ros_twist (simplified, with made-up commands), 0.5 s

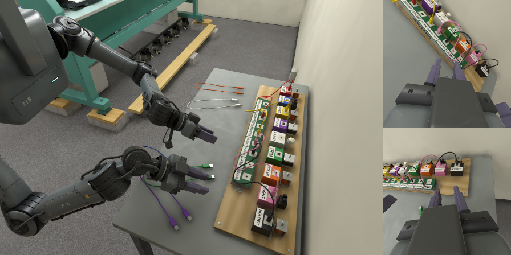R 685 -142 163, 83 20 -52, 17 -98 -11, 33. L 669 62 150, 80 22 -56, 45 -84 31, 33. Base. Camera 739 -495 734, -18 70 -69, 97 24 0

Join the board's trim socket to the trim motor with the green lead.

right_twist: {linear: {x: 0.016, y: 0.034, z: -0.020}, angular: {x: -0.20, y: 0.00, z: 0.27}}
right_gripper: {position: 0.033}
left_twist: {linear: {x: -0.016, y: -0.017, z: 0.005}, angular: {x: 0.55, y: 0.12, z: -0.28}}
left_gripper: {position: 0.033}
cmd_vel: {linear: {x: 0.000, y: 0.000}, angular: {z: 0.000}}
